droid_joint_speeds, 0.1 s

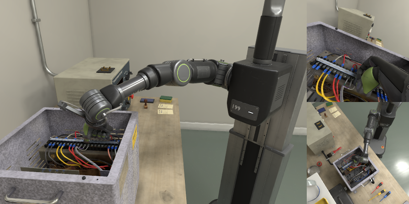R joints 106 5 12 29 134 92 -26, 604 -291 258, 33 -20 -92, -77 -62 -14, 0, tips 18 43 97, 22 56 95, 7 50 69, -12 46 62, -26 44 56. Torso joints 765. Camera 845 321 673, -60 -69 -39, -76 65 1

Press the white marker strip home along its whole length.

[-0.03, 0.00, 0.00, -0.03, 0.00, -0.01, 0.00, 0.99, 0.000, 0.000, 0.000, 0.000, 0.000, 0.000, 0.000, 0.006, -0.015, 0.000, 0.000, 0.000, -0.008, 0.000, -0.014, 0.000]
